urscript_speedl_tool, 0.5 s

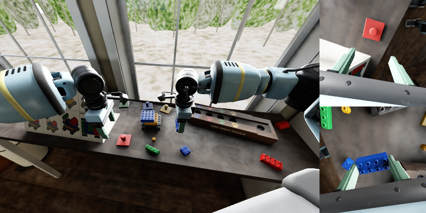R 89 405 332, 1 100 -1, 3 1 100, 62. L -204 376 292, -1 100 0, -1 0 -100, 75. Base. Camera 1291, 0 67 74, 100 0 0

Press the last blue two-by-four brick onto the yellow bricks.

speedl(in_tool([0.175, 0.113, -0.028, 0.00, 0.00, -0.04]), a=5) # right
rq_move(133) # right
speedl(in_tool([0.000, 0.000, 0.000, 0.00, 0.00, 0.00]), a=5) # left
rq_move(80) # left
set_base([0.000, 0.000, 0.000])
